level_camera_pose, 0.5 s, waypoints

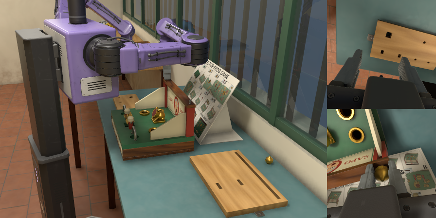R 17 434 1440, 0 100 0, -14 0 99, 27. L -189 481 1710, 0 100 0, 32 0 -95, 69. Base. Camera 653, 0 38 92, 100 0 0
R504609610500600500486500599027 L453620677500600500532500405069 B500500500

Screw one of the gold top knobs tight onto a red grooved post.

R505609611500600500586500551024
